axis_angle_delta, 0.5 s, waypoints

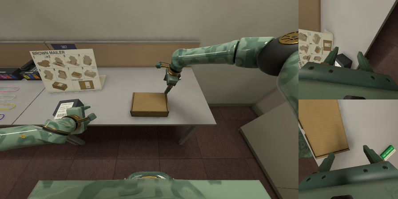R 609 -105 908, 18 17 -97, 98 -3 18, 90. L 421 326 879, 72 10 -69, -69 -5 -72, 60. Base. Head 0 52. Camera 151 0 1344, 62 0 -78, 0 -100 0

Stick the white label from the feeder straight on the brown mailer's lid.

right position: 0.0 0.0 0.0
left position: -4.0 17.8 0.6; rotation: 0.07 -0.99 0.08 30.2; gripper: 6.0
base: 0.0 0.0 0.0
